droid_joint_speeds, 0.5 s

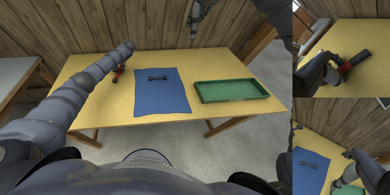R joints 101 29 -68 89 -113 97 -125, 601 -112 1125, 0 0 -100, 100 0 0, 96, tips 15 -12 123, 21 106 124, 4 106 125, -13 107 122, -28 104 102. L joints 67 17 -60 54 24 -110 110, 664 273 815, -1 0 -100, -4 -100 0, 35, tips 15 -22 124, 24 -72 125, 6 -72 125, -10 -40 66, -21 -39 60. Torso joints 615. Base. Camera 121 9 1314, 56 7 -83, 13 -99 0

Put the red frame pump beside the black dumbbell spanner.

[0.00, 0.00, 0.00, 0.00, 0.00, 0.00, 0.00, 0.00, 0.000, 0.000, 0.000, 0.000, 0.000, 0.000, 0.000, 0.000, 0.000, 0.000, 0.000, 0.000, 0.000, 0.000, 0.000, 0.00, 0.00, 0.00, 0.00, 0.00, 0.00, 0.00, 0.75, 0.002, -0.016, -0.001, 0.000, 0.008, -0.001, 0.000, 0.011, 0.000, 0.000, 0.000, -0.003, -0.001, 0.000, -0.004, 0.000, 0.000, 0.000, 0.000]
